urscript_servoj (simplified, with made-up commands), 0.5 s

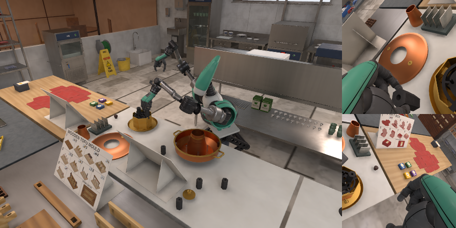R joints 157 52 -81 93 93 -115 52, 449 -260 417, 1 0 -100, 97 -25 1, 28, tips 15 17 124, 15 77 125, 7 43 74, -10 40 66, -21 39 60. L joints 134 13 -94 81 79 -95 85, 593 -14 204, 0 1 -100, -94 -33 0, 14, tips 15 -26 124, 15 -65 125, 7 -45 63, -10 -42 56, -22 -42 51. Torso joints 133. Base. Camera 695 1482 981, -17 -86 -48, -98 19 0
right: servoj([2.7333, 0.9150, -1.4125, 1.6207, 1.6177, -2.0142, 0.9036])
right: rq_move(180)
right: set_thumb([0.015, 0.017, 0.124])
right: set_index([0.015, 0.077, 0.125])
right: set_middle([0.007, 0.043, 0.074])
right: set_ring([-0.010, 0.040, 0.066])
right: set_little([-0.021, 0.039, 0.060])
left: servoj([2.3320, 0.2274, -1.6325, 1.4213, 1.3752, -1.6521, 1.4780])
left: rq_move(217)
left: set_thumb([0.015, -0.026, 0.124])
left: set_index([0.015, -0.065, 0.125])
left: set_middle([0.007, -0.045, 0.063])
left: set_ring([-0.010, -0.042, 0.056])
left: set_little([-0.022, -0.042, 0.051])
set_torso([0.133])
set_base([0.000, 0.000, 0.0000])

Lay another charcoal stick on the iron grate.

right: servoj([2.7367, 0.9098, -1.4114, 1.6150, 1.6179, -2.0166, 0.9033])
right: rq_move(178)
right: set_index([0.015, 0.076, 0.125])
right: set_ring([-0.010, 0.040, 0.065])
right: set_little([-0.021, 0.039, 0.059])
left: servoj([2.3331, -0.0408, -1.6005, 1.1140, 1.3789, -1.5876, 1.3220])
left: rq_move(254)
left: set_thumb([0.016, -0.039, 0.121])
left: set_index([0.017, -0.052, 0.121])
left: set_ring([-0.011, -0.041, 0.057])
set_torso([0.131])
